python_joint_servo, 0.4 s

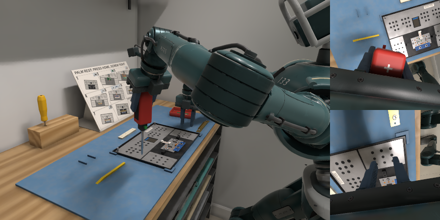R joints 84 36 -84 102 -95 93 -23, 455 -132 69, 1 0 -100, -100 2 -1, 34. L joints 124 57 -106 108 103 -73 20, 489 218 241, 37 -22 -90, -51 -86 0, 42. Torso joints 314. Base. Camera 165 786 458, 38 -86 -33, -91 -42 5
right.servo_j([1.459, 0.633, -1.464, 1.781, -1.657, 1.622, -0.409])
right.gripper.move(0.034)
left.servo_j([2.170, 0.994, -1.858, 1.887, 1.797, -1.267, 0.351])
left.gripper.move(0.042)
torso.move(0.314)
base.move(0.000, 0.000, 0.000)

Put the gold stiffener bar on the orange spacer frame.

right.servo_j([1.432, 0.955, -1.440, 1.967, -1.640, 1.622, -0.545])
left.servo_j([2.172, 0.994, -1.857, 1.887, 1.798, -1.269, 0.351])
left.gripper.move(0.032)
